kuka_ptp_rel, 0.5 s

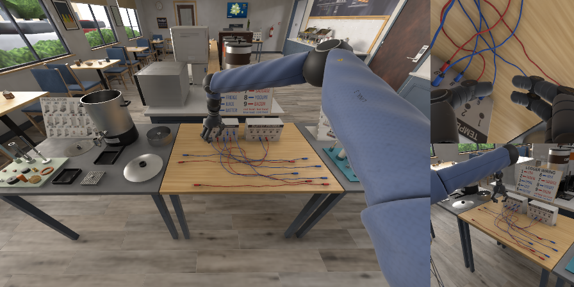R joints 104 12 -116 79 -67 15 27, 893 14 124, 5 3 -100, -66 76 -1, 30, tips 0 -27 158, 15 25 160, -15 26 160. Torso joints 685. Base. Camera 144 -3 711, 77 0 -64, 0 -100 0

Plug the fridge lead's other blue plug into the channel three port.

PTP_REL {A1 -0.41, A2 -11.57, A3 -5.10, A4 -6.02, A5 5.49, A6 5.72, A7 -30.19}
GRIP(29.7)
